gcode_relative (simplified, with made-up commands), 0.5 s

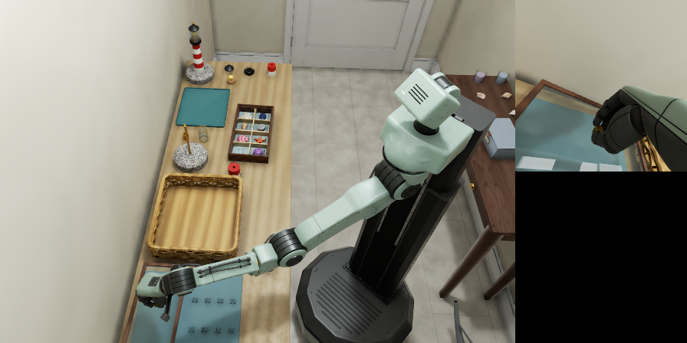R 813 -345 111, 1 0 -100, 42 -91 0, 8, tips 20 42 148, 31 69 149, 9 68 150, -13 52 68. Base. Camera 948 297 1522, -42 -45 -79, -73 69 0

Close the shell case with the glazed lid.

G91 G1 X-74.2 Y-36.8 Z47.2 A-0.5 B0.3 C1.0 S0.0
